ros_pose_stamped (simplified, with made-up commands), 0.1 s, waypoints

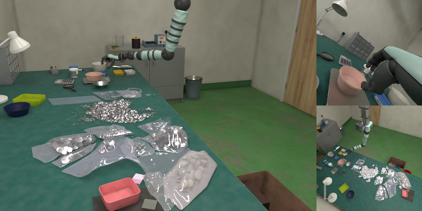R 507 -382 144, 56 -29 -78, 69 -36 63, 39, tips 15 20 124, 23 74 125, 5 74 125, -11 40 66, -27 38 59. Base. Camera 786 1877 661, -29 -89 -36, -95 31 1
pose: {position: {x: 0.5066, y: -0.3819, z: 0.1438}, orientation: {x: 0.807, y: 0.487, z: 0.176, w: 0.284}}
gripper: {position: 0.0395}
thumb: {thumb_x: 0.0149, thumb_y: 0.0197, thumb_z: 0.1241}
index: {index_x: 0.0229, index_y: 0.0741, index_z: 0.1250}
middle: {middle_x: 0.0050, middle_y: 0.0741, middle_z: 0.1252}
ring: {ring_x: -0.0113, ring_y: 0.0400, ring_z: 0.0658}
little: {little_x: -0.0271, little_y: 0.0377, little_z: 0.0592}
base: {forward: 0.0000, left: 0.0000, turn_left: 0.000}

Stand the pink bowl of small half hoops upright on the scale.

pose: {position: {x: 0.4851, y: -0.3704, z: 0.1784}, orientation: {x: 0.794, y: 0.478, z: 0.194, w: 0.321}}
gripper: {position: 0.0598}
thumb: {thumb_x: 0.0149, thumb_y: 0.0097, thumb_z: 0.1241}
index: {index_x: 0.0239, index_y: 0.0837, index_z: 0.1250}
middle: {middle_x: 0.0050, middle_y: 0.0837, middle_z: 0.1252}
ring: {ring_x: -0.0115, ring_y: 0.0403, ring_z: 0.0650}
little: {little_x: -0.0271, little_y: 0.0376, little_z: 0.0592}
base: {forward: -0.0007, left: 0.0003, turn_left: -0.001}
